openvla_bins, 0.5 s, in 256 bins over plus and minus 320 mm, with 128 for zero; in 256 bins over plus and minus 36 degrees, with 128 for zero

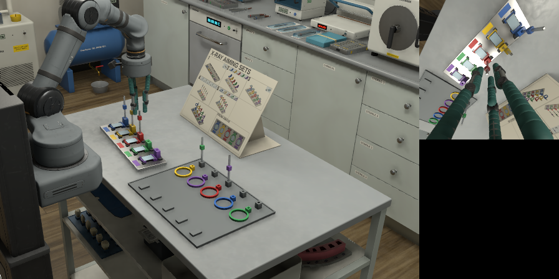R -254 -111 1930, -2 88 48, -50 -42 75, 28. Base. Camera 951, 2 -88 -47

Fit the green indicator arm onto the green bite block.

169 130 96 126 119 123 56 128 128 128
